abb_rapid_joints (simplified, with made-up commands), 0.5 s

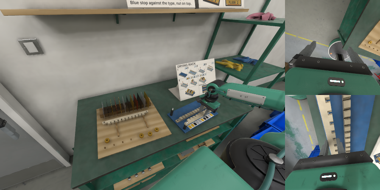R joints 83 106 -99 107 -93 74 -85, 339 -651 76, 0 0 -100, 100 -5 0, 27. L joints 99 55 -87 107 98 -98 53, 553 287 264, 0 0 -100, 0 -100 0, 110. Torso joints 620. Base. Head -32 38. Camera 127 -47 623, 67 -41 -62, -53 -85 0
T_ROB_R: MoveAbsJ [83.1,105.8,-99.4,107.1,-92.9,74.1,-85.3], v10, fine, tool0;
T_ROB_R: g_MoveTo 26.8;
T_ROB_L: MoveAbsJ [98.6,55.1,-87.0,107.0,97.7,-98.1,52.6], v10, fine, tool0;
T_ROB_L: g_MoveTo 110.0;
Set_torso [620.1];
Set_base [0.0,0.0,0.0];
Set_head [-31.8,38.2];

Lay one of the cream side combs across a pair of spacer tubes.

T_ROB_R: MoveAbsJ [82.8,105.7,-99.8,107.0,-93.0,73.3,-85.3], v10, fine, tool0;
T_ROB_R: g_MoveTo 39.8;
